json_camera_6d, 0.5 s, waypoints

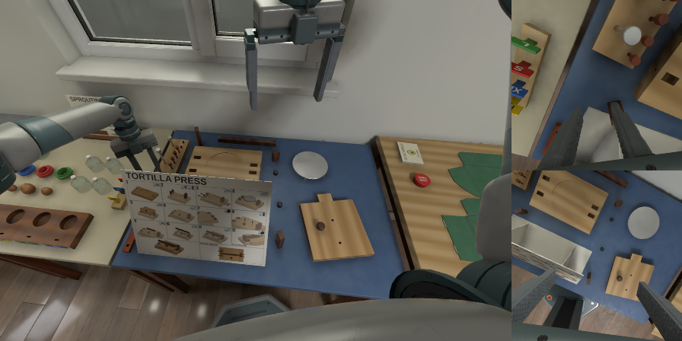R 63 -150 451, 0 60 80, 98 -16 12, 128. L -375 21 798, 14 79 60, 88 -38 29, 44. Base. Head -12 53. Camera 747, 0 -60 -80
{"right": {"position": [0.063, -0.150, 0.451], "rotation": [-0.203, -0.783, 0.589, 0.979, -0.162, 0.122], "gripper": 0.128}, "left": {"position": [-0.375, 0.021, 0.798], "rotation": [-0.454, -0.486, 0.747, 0.880, -0.378, 0.289], "gripper": 0.044}, "base": [0.000, 0.000, 0.000], "head": [-0.205, 0.924]}

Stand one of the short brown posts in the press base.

{"right": {"position": [0.064, -0.150, 0.451], "rotation": [-0.203, -0.783, 0.588, 0.979, -0.162, 0.122], "gripper": 0.128}, "left": {"position": [-0.324, 0.039, 0.788], "rotation": [-0.511, -0.455, 0.729, 0.843, -0.431, 0.322], "gripper": 0.044}, "base": [0.000, 0.000, 0.000], "head": [-0.205, 0.924]}
